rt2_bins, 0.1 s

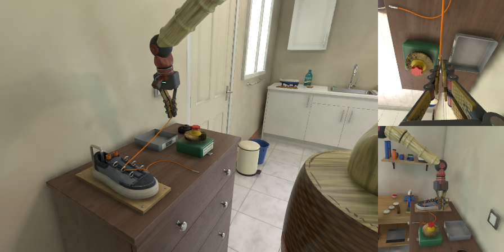R 592 -445 195, -6 -28 -96, 99 -17 -1, 5. Base. Camera 354 389 440, 18 -92 -33, -98 -20 1

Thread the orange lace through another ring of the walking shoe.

0 128 128 128 128 128 128 255 128 128 128
